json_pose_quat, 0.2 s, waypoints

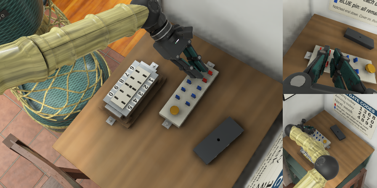R 706 355 59, 73 18 -66, 25 -97 0, 14. Camera 954 64 858, -34 14 -93, 62 77 -11
{"arm": {"position": [0.706, 0.355, 0.059], "rotation": [0.049, -0.905, -0.113, -0.408], "gripper": 0.014}}

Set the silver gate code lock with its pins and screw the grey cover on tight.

{"arm": {"gripper": 0.000}}
